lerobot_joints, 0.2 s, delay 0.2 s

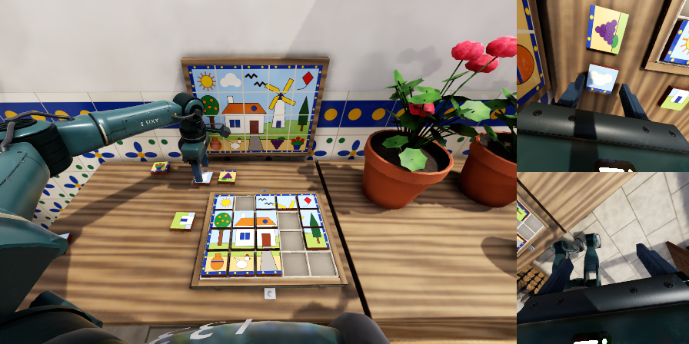R joints -9 118 33 128 -55 89 -132, 303 -286 1081, 0 0 -100, 0 -100 0, 110. L joints 76 55 -83 76 -97 84 -51, 524 387 844, 0 1 -100, -95 -31 0, 61. Torso joints 359. Base. Head 22 41. Camera 107 31 1295, 70 28 -66, 37 -93 0
{"right_j1.pos": -8.9, "right_j2.pos": 117.6, "right_j3.pos": 32.6, "right_j4.pos": 128.3, "right_j5.pos": -55.2, "right_j6.pos": 89.0, "right_j7.pos": -131.7, "right_grip.pos": 100, "left_j1.pos": 75.8, "left_j2.pos": 55.1, "left_j3.pos": -83.1, "left_j4.pos": 75.9, "left_j5.pos": -97.1, "left_j6.pos": 83.6, "left_j7.pos": -51.4, "left_grip.pos": 56, "t1.pos": 359.0, "forward.pos": 0.0, "left.pos": 0.0, "turn_left.pos": 0.0, "pan.pos": 21.8, "tilt.pos": 41.4}

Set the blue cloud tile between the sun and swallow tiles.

{"right_j1.pos": -8.9, "right_j2.pos": 117.6, "right_j3.pos": 32.6, "right_j4.pos": 128.3, "right_j5.pos": -55.2, "right_j6.pos": 89.0, "right_j7.pos": -131.7, "right_grip.pos": 100, "left_j1.pos": 75.5, "left_j2.pos": 55.3, "left_j3.pos": -83.1, "left_j4.pos": 75.7, "left_j5.pos": -97.4, "left_j6.pos": 83.1, "left_j7.pos": -52.1, "left_grip.pos": 56, "t1.pos": 359.0, "forward.pos": 0.1, "left.pos": 0.3, "turn_left.pos": 0.0, "pan.pos": 21.8, "tilt.pos": 41.4}
